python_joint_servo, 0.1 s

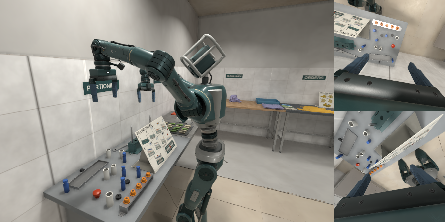R joints 111 16 -88 82 -57 93 -84, 425 14 429, -17 20 -96, -45 -89 -10, 110. L joints -11 128 25 83 127 -102 10, 396 432 520, 0 0 -100, 0 100 0, 110. Torso joints 485. Base. Camera -134 976 638, 38 -89 -25, -92 -39 1
right.servo_j([1.932, 0.273, -1.529, 1.423, -1.003, 1.627, -1.468])
right.gripper.move(0.110)
left.servo_j([-0.200, 2.240, 0.439, 1.453, 2.216, -1.789, 0.176])
left.gripper.move(0.110)
torso.move(0.485)
base.move(0.000, 0.000, 0.000)

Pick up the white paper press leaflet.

right.servo_j([1.764, 0.327, -1.453, 1.439, -1.019, 1.572, -1.180])
left.servo_j([-0.200, 2.240, 0.438, 1.455, 2.215, -1.788, 0.177])
